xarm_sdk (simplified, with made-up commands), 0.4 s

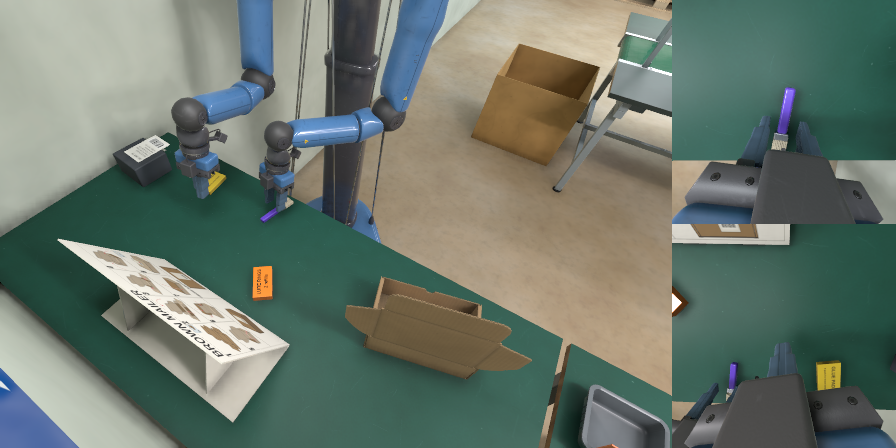R 468 -215 121, 17 0 -99, 0 -100 0, 0. L 367 -56 46, 16 -6 -99, -37 -93 0, 39. Base. Camera 991 328 841, -60 -18 -78, -35 94 5
right.set_servo_cartesian([468.5, -215.2, 121.3, -179.9, -9.9, 0.0])
right.set_gripper_position(0)
left.set_servo_cartesian([366.6, -55.9, 46.3, -179.7, -9.8, -21.7])
left.set_gripper_position(350)
base.move(0.0, 0.0, 0.0)

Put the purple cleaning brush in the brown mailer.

right.set_servo_cartesian([468.4, -215.3, 121.3, -179.9, -9.9, 0.0])
right.set_gripper_position(3)
left.set_servo_cartesian([366.9, -56.0, 32.2, -179.7, -9.8, -21.7])
base.move(0.0, -0.1, 0.0)
